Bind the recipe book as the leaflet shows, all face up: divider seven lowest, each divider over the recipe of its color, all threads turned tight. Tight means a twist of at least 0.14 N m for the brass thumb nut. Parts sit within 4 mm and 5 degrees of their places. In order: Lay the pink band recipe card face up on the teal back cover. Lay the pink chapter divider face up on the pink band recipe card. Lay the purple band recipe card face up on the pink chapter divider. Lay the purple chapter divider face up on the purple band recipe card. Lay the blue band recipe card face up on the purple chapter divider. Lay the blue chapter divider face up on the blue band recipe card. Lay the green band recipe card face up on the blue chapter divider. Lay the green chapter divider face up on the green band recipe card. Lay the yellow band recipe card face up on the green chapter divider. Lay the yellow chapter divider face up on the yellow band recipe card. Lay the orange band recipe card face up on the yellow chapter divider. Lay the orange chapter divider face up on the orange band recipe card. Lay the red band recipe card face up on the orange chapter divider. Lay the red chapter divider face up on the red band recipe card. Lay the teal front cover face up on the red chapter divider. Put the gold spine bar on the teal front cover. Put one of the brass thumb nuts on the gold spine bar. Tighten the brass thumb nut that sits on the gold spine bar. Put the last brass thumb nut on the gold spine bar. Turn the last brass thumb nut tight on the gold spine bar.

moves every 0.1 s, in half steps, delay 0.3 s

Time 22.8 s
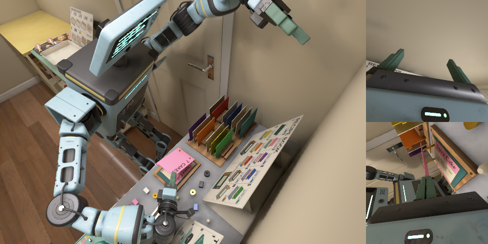C550 R469685329509527596481595475001e391648289 L559560351544534417436447444110e496582448

R500500500
R500500500500500500540
R500500500500500500540
R500500500500500500540
R500500500500500500540
R500500500500500500540
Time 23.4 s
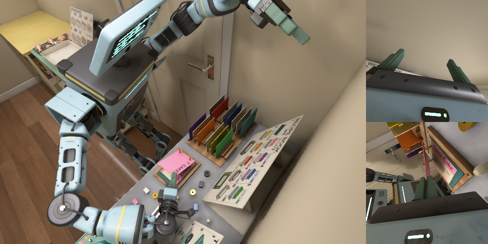C550 R469686329508528596480594474014e392649289 L559560351544534417436447444110e496582448

R500500500500500500534
hold
hold
R499500498500500500520
R489500491
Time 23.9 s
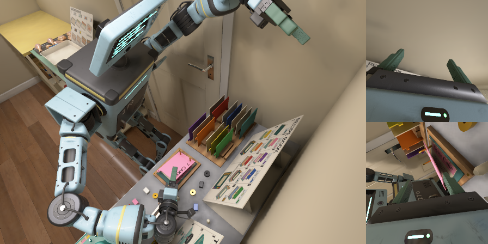C550 R469686329508528596480594474084e392649289 L559560351544534417436447444110e496582448

R476498483
R460492475
R456482472499500498489
R483456493491498487500
R517434520483494476479
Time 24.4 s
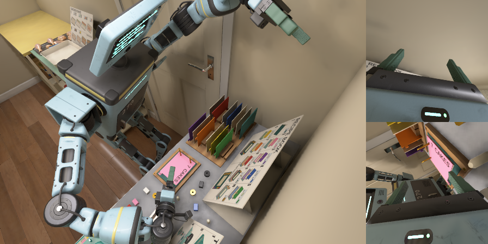C550 R466685327508528596480594474104e389648289 L559560351544534417436447444110e496582448

R543436540479492471500
R559450551481494470489e533480498
R569464559481494470500e547482501
R570472561481494470489
R573476561481494470500
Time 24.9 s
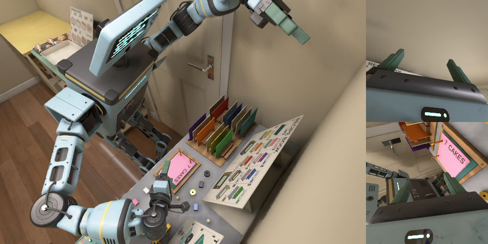C550 R467672330511538592498592462075e385643287 L559560351544534417436447444110e496582448

R574480563479494471489
R575486564478494469500
R577490563480496468490
R576492562481496470500
R576494562481494470489e566486524
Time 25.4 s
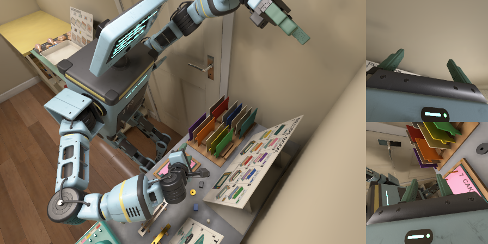C550 R487666347517551584526580446048e399640289 L559560351544534417436447444110e496582448

R577496563480494468500
R577500563478496469491
R577504563479496471500
R578506562481494470500
R577510560481494470500
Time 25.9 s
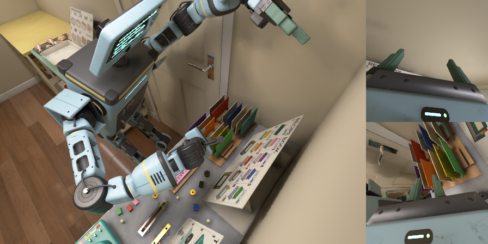C550 R508664365529559575550558435020e418637295 L559560351544534417436447444110e496582448

R577516560478496469500
R575522560478496469500e559492551
R569530556481494470500e554498552
R560538546481494470500e541508544
R546548534482496471500
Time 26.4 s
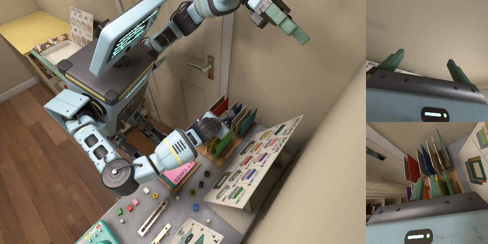C550 R529666382543562565566528430018e436635308 L559560351544534417436447444110e496582448

R527552517486498480500
R511550505493500490500
R503536498
R499524498499500498500
R500512500
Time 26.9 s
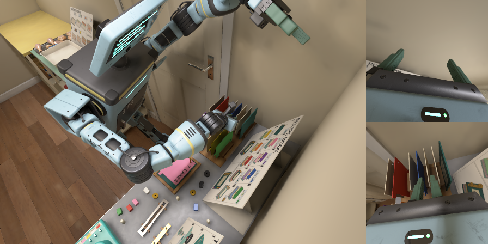C550 R541677392554561558573501432018e446638318 L559560351544534417436447444110e496582448

R500504500
hold
hold
R500500500500500500482
hold
hold
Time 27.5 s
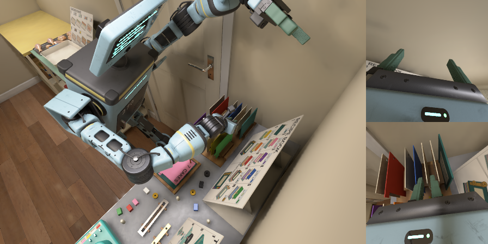C550 R541681392555560558573499432018e446641319 L559560351544534417436447444110e496582448

hold
R500482500
R500452500
R500420500
R499402498
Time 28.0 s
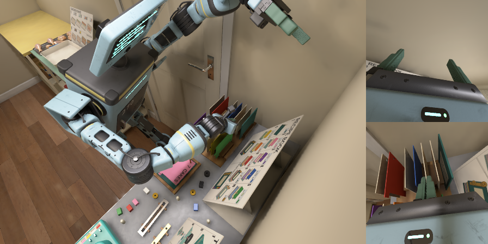C550 R541681392555560558573499431001e446641319 L559560351544534417436447444110e496582448

R497394495502500503500
R489398491505502507500
R471418474510504515500
R448446454517504524500e461480459
R430472439522504531500e447496447
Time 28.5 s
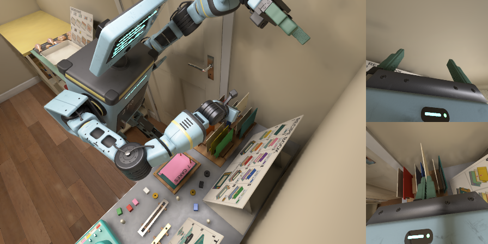C550 R540658391554560558573501431001e446630318 L559560351544534417436447444110e496582448

R424488434522504531500e441508444
R422496432522504531500e437514446
R424504434523506533500
R424510434523506533500
R422514435523504533500
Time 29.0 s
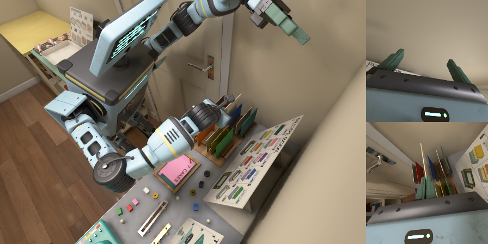C550 R524647377542561566566529431001e435625307 L559560350544534417436447444110e496582448

R424516434523504533500
R424520434523504533500
R425524436523506533500
R425528436523506533500e432520477
R426532437523504533500e434514480
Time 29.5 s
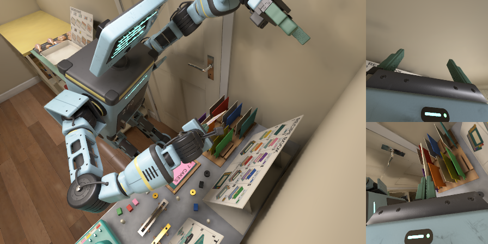C550 R504649359529557577549561437001e417631295 L559560351544534417436447444110e496582448

R429536438523504533500
R432544438523504533500
R434548442523506533500
R441556449523506533500
R450562457523504533500
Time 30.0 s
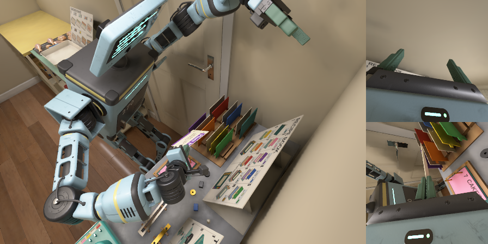C550 R484657342517546587523584451001e399637289 L559560351544534417436447444110e496582448

R462564468522504531500
R476566480522504531500
R486558490517504527500
R494544499510502517500
R500526500505502507500
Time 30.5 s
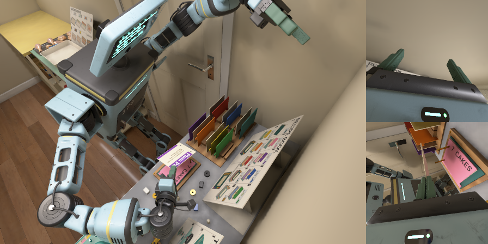C550 R470673330510530595494595470001e389644288 L559560351544534417436447444110e495582448

hold
R500502500
hold
hold
R500506500500500503500
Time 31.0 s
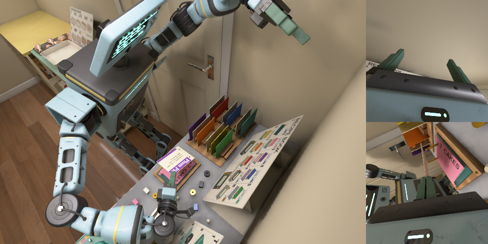C550 R469681329509524597483596478001e391649289 L559560351544534417436447444110e495582448

R500514500
R501520502496500505500
R501520502495500506500
R501512502495500503500
hold
R500500500
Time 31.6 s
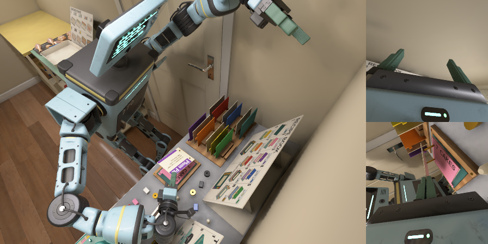C550 R469684329509526596480595476001e391649289 L559560351544534417436447444110e495582448

hold
R500500500500500500540
R500500500500500500540
R500500500500500500540
R500500500500500500540
R500500500500500500540
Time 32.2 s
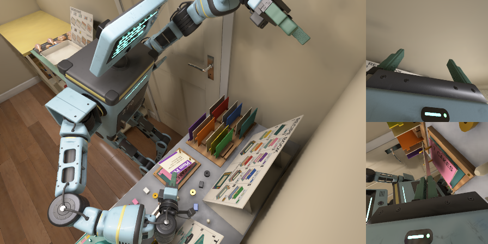C550 R469686330508528596480594474014e392649289 L559560351544534417436447444110e495582448

R500500500500500500534
hold
hold
R499500498500500500520
R489500491e493490497
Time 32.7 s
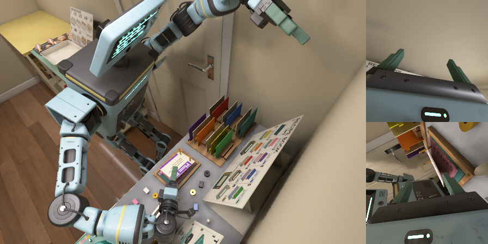C550 R469686330508528596480594474084e392649289 L559560351544534417436447444110e495582448

R474498481
R460492475
R454486474499500498489
R469466488494498487500
R490448507485496476480
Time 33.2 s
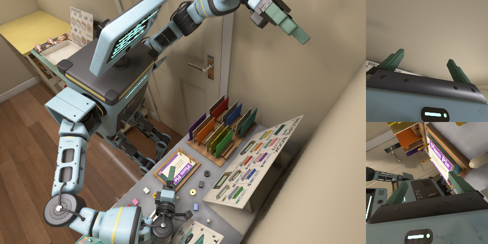C550 R466685327508528596480594474104e390648289 L559560351544534417436447444110e496582448

R506446525481494470500
R513452540480494468489
R518462549480494468500
R521468554481496470490
R523474557481496470500
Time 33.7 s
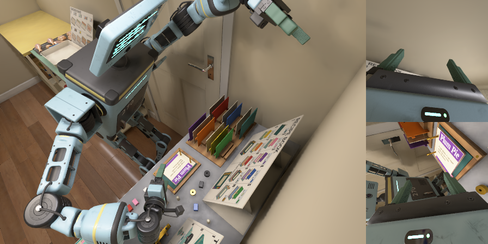C550 R461674328512537592498593463075e380642287 L559560351544534417436447444110e496582448

R525482559480494468489
R526486560481494467500e512492499
R527488562482496468489e516488498
R528492561481496470500
R528496561481496470489
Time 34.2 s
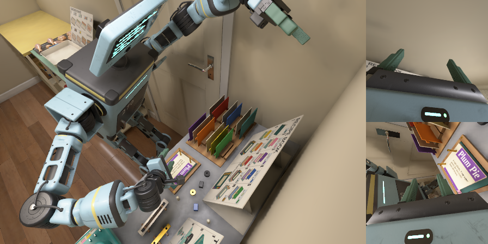C550 R467667343520549585527580447049e380640287 L559560351544534417436447444110e496582448

R528496561481496470500
R528500561480496468492
R528504561480496468500
R530508560481496470500
R530512560481494470500
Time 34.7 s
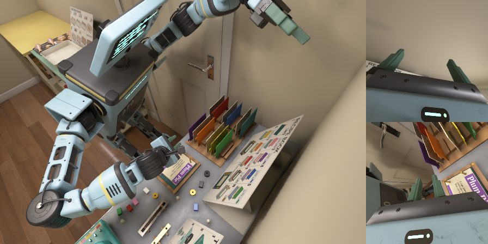C550 R475666360532556576550558436020e386638287 L559560351544534417436447444110e495582448

R530516560481494470500
R529520555481496467500
R528524549481496467500e545502512
R522530538481496470500
R519536526482496471500
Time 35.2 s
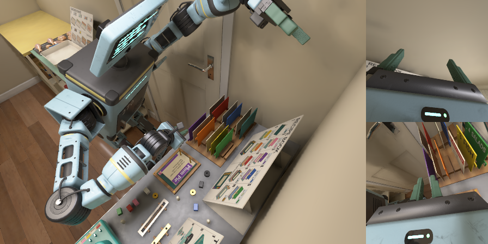C550 R483669377545558567566528431018e399638289 L559560351544534417436447444110e495582448

R510542515488498479500
R505542507494498487500
R501532502
R502522499
hold
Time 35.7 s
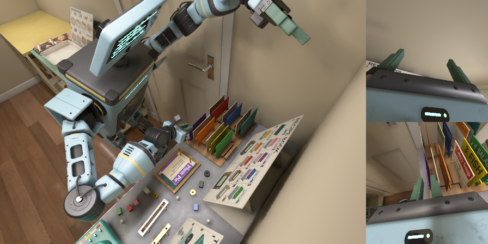C550 R488678385557555561573501431018e407643292 L559560351544534417436447444110e496582448

hold
R500500500
hold
R500500500500500500481
hold
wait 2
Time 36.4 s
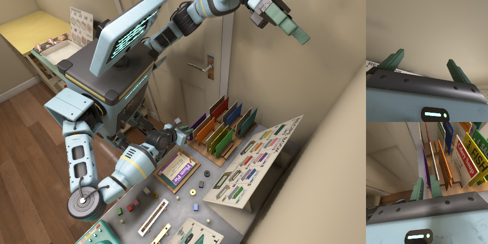C550 R488682385557555561573500432018e407647292 L559560351544534417436447444110e496582448

R500496500
R500470500
R500440500e504460495
R500418500e507444495
R498404501e504442495
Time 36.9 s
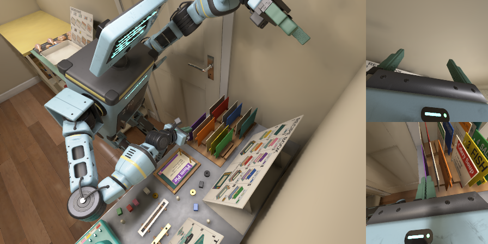C550 R488682385558555561573500431001e407647292 L559560351544534417436447444110e496582448

R496404498501500504500e503444498
R493414490506502508500e493450497
R486438473513504518500
R479460456519504526500
R475478447523504528500
